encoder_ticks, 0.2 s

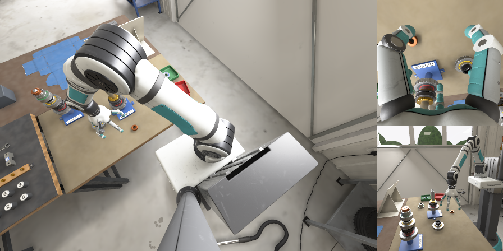R joints -41 38 99 -1 41 16, 493 369 927, 5 2 -100, 90 43 5, 148, tips 0 -82 146, 78 -25 147, 48 66 147, -48 66 147, -78 -25 147. Torso joints 723. Base. Camera -9 158 1644, 32 -21 -92, -53 -85 0
1585,2477,3171,2035,2510,2228,148,0,-82,146,78,-25,147,48,66,147,-48,66,147,-78,-25,147,723,0,0,2048

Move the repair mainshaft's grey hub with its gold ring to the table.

1610,2445,3232,2027,2461,2215,148,0,-81,146,78,-26,147,48,67,147,-48,67,147,-78,-25,147,723,0,0,2048
